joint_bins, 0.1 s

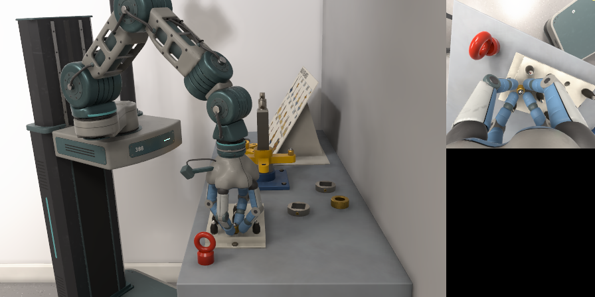R joints 54 -56 42 97 0 41 -99, 575 -122 41, 0 0 -100, -19 98 0, 21, tips 0 -20 157, 20 0 157, 0 20 157, -20 0 158. Torso joints 574. Base. Camera 1111 -841 482, -59 76 -29, 80 60 -4

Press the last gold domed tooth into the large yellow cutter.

128 128 128 128 128 128 128 21 128 129 128 126 128 128 128 126 128 130 128 128 128 128 128 128
